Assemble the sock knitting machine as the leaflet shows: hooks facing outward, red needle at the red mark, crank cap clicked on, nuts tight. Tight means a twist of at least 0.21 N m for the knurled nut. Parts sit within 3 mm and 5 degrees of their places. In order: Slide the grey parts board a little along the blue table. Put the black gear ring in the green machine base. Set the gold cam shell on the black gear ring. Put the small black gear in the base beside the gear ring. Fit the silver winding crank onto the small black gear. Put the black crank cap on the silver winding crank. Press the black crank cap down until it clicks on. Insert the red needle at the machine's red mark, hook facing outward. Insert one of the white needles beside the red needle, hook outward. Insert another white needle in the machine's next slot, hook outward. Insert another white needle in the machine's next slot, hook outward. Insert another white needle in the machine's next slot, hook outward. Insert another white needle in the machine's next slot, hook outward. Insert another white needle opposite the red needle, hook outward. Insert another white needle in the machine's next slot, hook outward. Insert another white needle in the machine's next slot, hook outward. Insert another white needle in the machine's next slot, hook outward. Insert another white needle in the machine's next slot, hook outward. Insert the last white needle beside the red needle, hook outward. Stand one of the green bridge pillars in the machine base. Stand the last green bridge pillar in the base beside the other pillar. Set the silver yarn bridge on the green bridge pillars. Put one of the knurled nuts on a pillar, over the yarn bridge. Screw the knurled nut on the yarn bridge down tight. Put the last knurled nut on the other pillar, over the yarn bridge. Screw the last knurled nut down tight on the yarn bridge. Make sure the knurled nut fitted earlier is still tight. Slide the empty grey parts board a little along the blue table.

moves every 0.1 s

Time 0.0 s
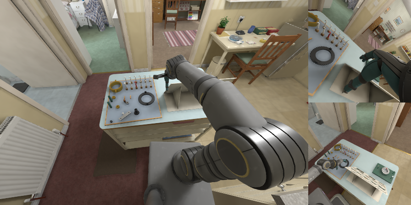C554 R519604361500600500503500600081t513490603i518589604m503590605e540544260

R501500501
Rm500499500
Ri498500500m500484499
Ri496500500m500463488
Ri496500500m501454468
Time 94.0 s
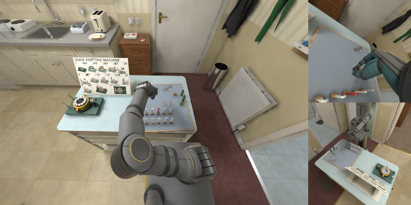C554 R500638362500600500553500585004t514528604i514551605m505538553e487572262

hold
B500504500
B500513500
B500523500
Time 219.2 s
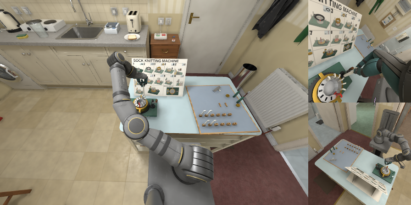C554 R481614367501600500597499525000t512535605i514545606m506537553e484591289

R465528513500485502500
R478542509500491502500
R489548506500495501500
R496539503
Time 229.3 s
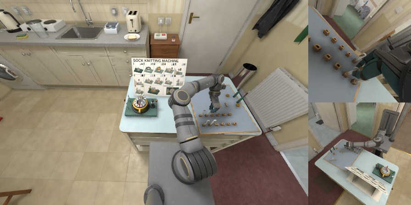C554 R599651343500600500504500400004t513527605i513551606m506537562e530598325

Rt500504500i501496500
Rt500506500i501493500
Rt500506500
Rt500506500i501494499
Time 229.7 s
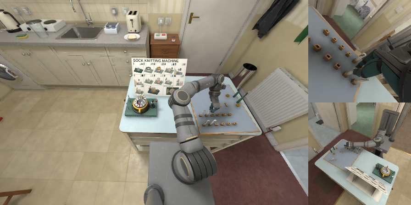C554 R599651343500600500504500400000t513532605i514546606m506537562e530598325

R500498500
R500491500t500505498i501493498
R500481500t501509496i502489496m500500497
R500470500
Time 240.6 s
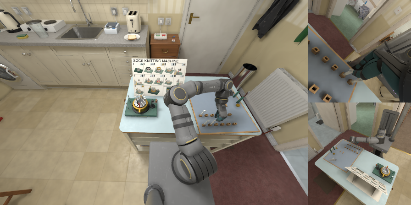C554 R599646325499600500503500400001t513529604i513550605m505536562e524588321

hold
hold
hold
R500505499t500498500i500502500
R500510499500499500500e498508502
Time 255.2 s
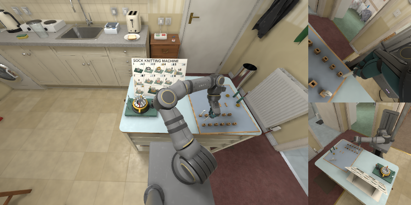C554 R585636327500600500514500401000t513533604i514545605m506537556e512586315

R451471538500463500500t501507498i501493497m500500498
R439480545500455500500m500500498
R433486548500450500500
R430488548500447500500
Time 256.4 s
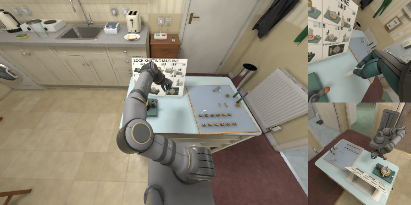C554 R517621364501600500591500542000t513533604i514544605m506537554e487575275

R421485506500432501500
R422485499500432501500
R424486493500432500500e536461473
R426488488501433501500e543461484
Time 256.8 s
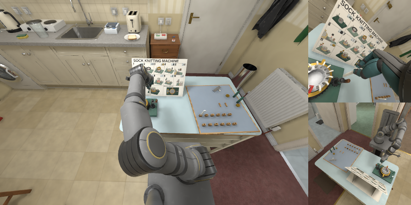C554 R491617364501600500536500593000t513533604i514544605m506537554e495563263

R429492484500434501500e548463497
R437503483500441501500
R450520485500452501500
R465535489500467502500
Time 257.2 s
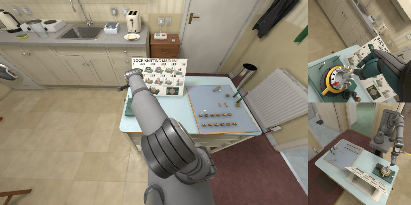C554 R470619359501600500473500596000t513533604i514544605m506537554e507553264

R481542494500480502500
R492537497
R499524499
hold
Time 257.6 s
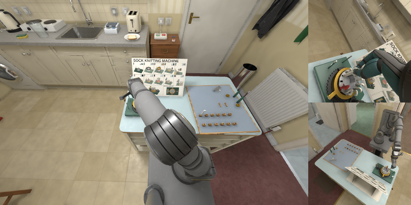C554 R466630358500600500462500592000t513533604i514544605m506537554e509553268

Rt501505499i500496499
Rt501503500i500498500m500500501
Rt501503499m500500502
hold
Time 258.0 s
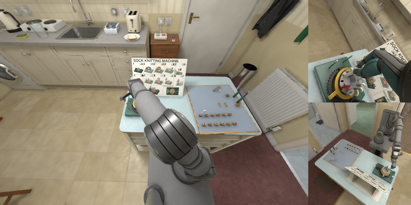C554 R466630358500600500462500592000t513533604i514545606m506537555e509553269

R501500503m500500502
R500501504501499501500
R500502504
R500503502
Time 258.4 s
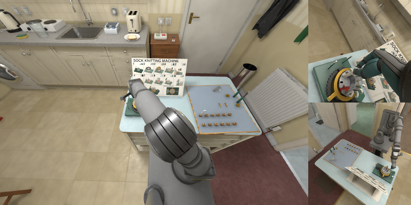C554 R466631359499600501461499592000t513533604i514545606m506537556e509553270

R501503501500500500500
R501503500
R501503500
R501504500
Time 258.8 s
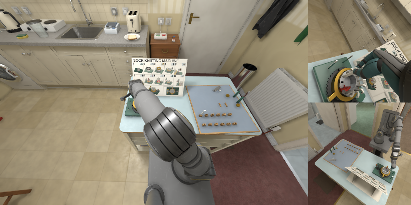C554 R466632359499600501461499592000t513533604i514545606m506537556e508553270

R501504501
R501505501
hold
hold
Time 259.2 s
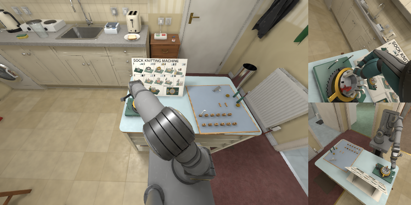C554 R466633359499600501461499592000t513533604i514545606m506537556e508553270

hold
Ri501496498
Rt500503499i501495498
Rt500504499i501494498
R501497500t500502500i500497499
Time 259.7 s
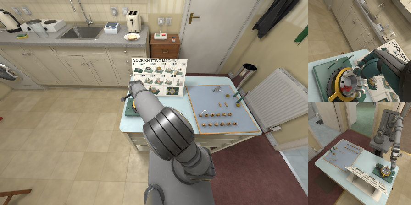C554 R466633359499600501461499592000t513533604i514544605m506537557e508553271

R501491500
R501489500
Rt500503499
R501495500
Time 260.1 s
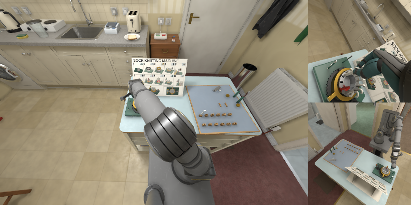C554 R466631359499600501461499592000t513533604i514544605m506537557e509553270

hold
hold
hold
R502501500500497500500
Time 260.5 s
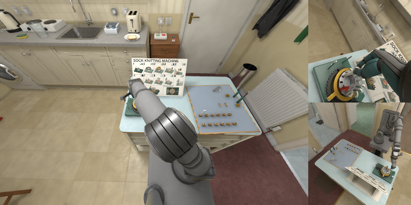C554 R466630359499600501461499592000t513533604i514545605m506537557e509553270

R502501499500495500500
R502503499
R501504499
R501505500
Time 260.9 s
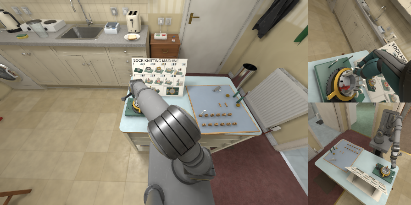C554 R467631358499600501457499590000t513533604i514545605m506537557e510552271

R501505500
R501505501
R501505501
hold
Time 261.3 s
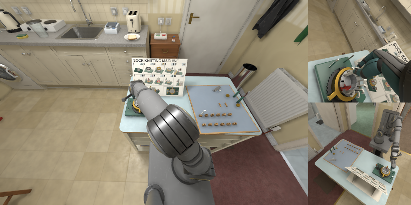C554 R466633358499600501457499590000t513533604i514545605m506537557e510552271

R501502500
hold
hold
hold
R502510500500500501500
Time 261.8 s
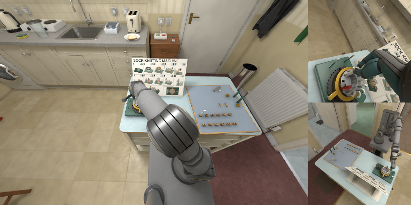C554 R466634358499600501457499590000t513533604i514545605m506537557e510553271

R502521500501500502500
R503527500
R502525500
R502517500
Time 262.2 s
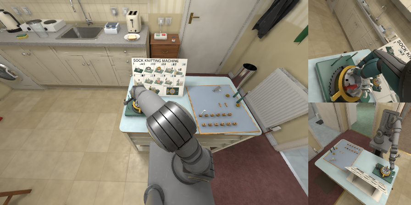C554 R467641358498600502457498590000t513533604i514545605m506537557e509553274

hold
hold
hold
hold
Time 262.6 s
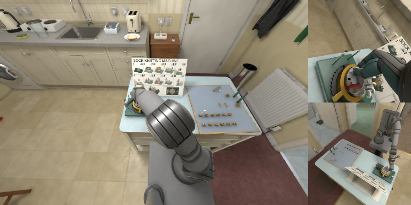C554 R467643358498600502457497590000t513533604i514545605m506537557e509554276

Rt500502499
Rt500501500i500499500
Rt500499500i500501500
Rt500499500i500501500
Rt500498500i500502500
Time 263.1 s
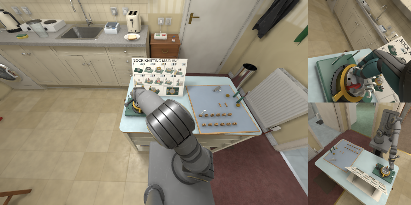C554 R467643358498600502457497590000t513532604i514546605m506537557e509554276

Rt500498500i500502500
hold
Ri499502500m500500501
Ri499503500
hold
R501497501i499503500
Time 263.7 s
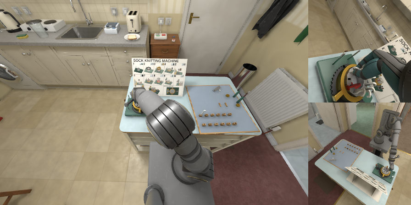C554 R467643358498600502457497590000t513530604i514547605m506537557e509554276

R501489501i499504501
R504481501500502500500
R514479499500511500500
R528483497499523500500i500499500m500500502e485503466
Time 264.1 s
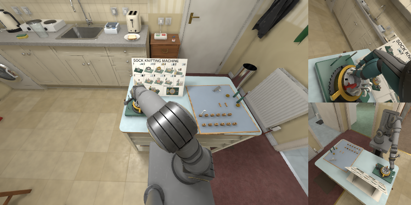C554 R468639358498600502460497592001t513530604i513550606m506537558e510553273

R547491494499539500500t500499500i500499500e469515453
R562495493500552500500e456529448
R572496492501561499500m499500502
R577496492501565499500
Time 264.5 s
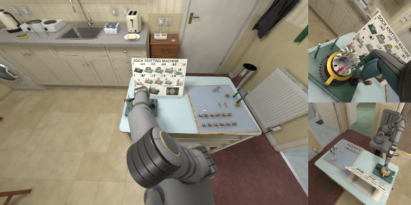C554 R485637356499600501509499600001t513529604i513550606m506537560e499560258

R578497492501566499500
R579499492501567499500m500500501
R580501492500567499500m500500501
R580502491500567499500
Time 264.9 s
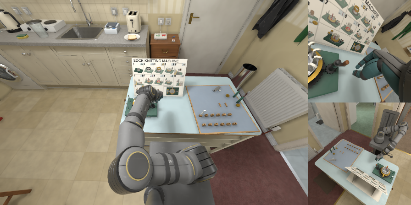C554 R510637353500600502573499568001t513529604i513549606m505537561e485575256

R580502491499567499500
R580502491499567500500m500499501
R580502491499567500500
R580503491499567500500e513521580
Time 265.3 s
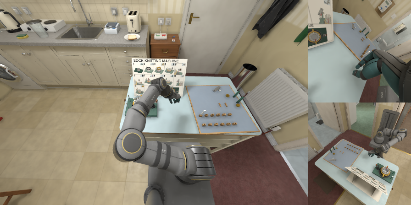C554 R536637350500600501600500500001t513529604i513549606m505536562e482584274

R580503491499566500500e525519583
R580502491499566500500e539517585
R580502491500566500500
R579503490500565500500
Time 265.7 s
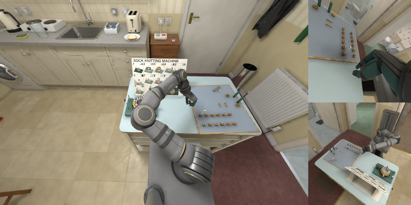C554 R561638347501600500573500431001t513529604i513549606m505536563e492590301

R576507490500563500500
R571512491500558501500
R554519493500544501500
R535522495501528500500
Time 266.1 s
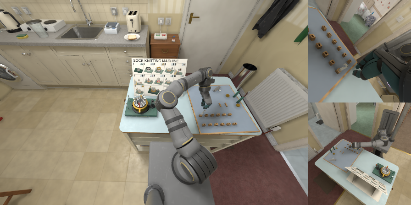C554 R584641344500600499515499401001t513529604i513549606m505536563e516593320

R517518497501514500500
R507510498
hold
hold
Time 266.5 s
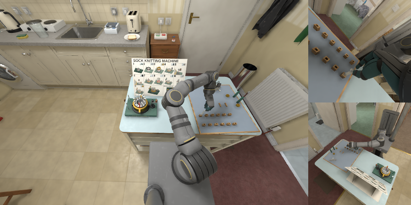C554 R588646343500600500503500400001t513529604i513549606m505536563e522595323

hold
hold
R500505500500499500500t500498500i500502500e498507501
R500510500e498508501
R500514500500498500500
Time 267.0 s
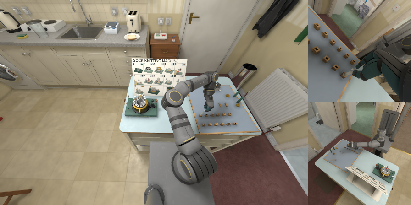C554 R588647343500600500503500400003t513528604i513550606m505536563e521596323

R500513500
R500510500
R500505500500500500500
R501502500
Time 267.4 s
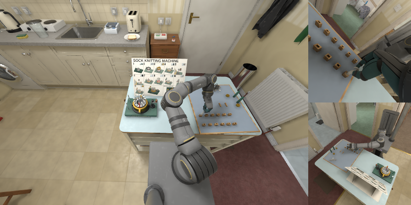C554 R588651343500600500505500400004t513527604i513551606m505536563e521598323

hold
hold
Rt500504500i501494500
hold
Rt500504500i501494499
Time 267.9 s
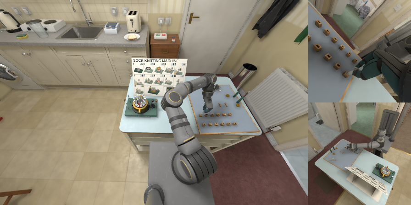C554 R588651343500600500504500400000t513530604i514547606m505536563e521598323

Rt500504500i500495499
Rt500504500i500498500
Rt500502499i500496499m500500499
Rt500502499m500500498
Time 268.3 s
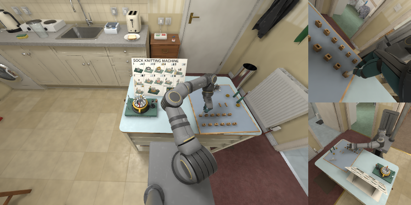C554 R588651343500600500504500400000t513532605i514545606m505536562e521598323

Rt500504499i501493498m500500497
R500495500t500505499i501495499
R500487500m500500498
R500478500m500500498
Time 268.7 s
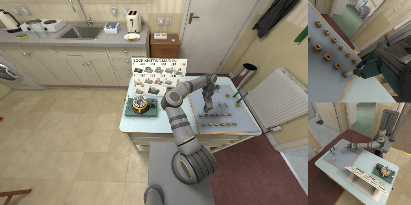C554 R588650343500600500504500400000t513532605i514544606m505536559e521597323

R500471500
R500468500e503480496
R501467500e504477495
R501472500
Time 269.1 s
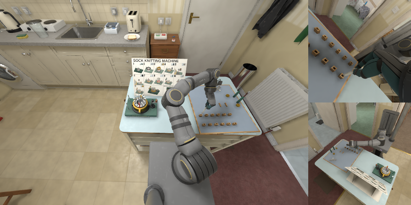C554 R588640343500600500505500400000t513531605i514544606m505536558e522592322

hold
R501492500
hold
hold
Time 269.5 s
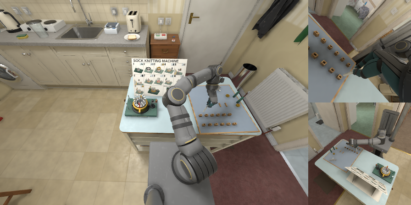C554 R588636343500600500504500400000t513531605i514544606m505536558e522589321

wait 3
R500500500
hold
hold
R500500499 B500496500
B499485500
B499469501
